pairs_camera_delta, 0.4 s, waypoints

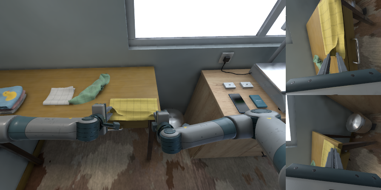R 70 106 736, -10 -20 97, 3 98 21, 2. L -177 86 740, 5 -12 99, 3 99 12, 24. Base. Head -3 49. Camera 1488, 0 -66 -75

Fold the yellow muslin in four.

R: position x=+0 y=+1 z=+0 rotation rx=+0.8 ry=+0.0 rz=+0.0 grip=-2 | L: position x=+1 y=+4 z=-24 rotation rx=-2.4 ry=-0.1 rz=-0.2 grip=+3 | base forward=+0 left=+0 turn_left=+0.0
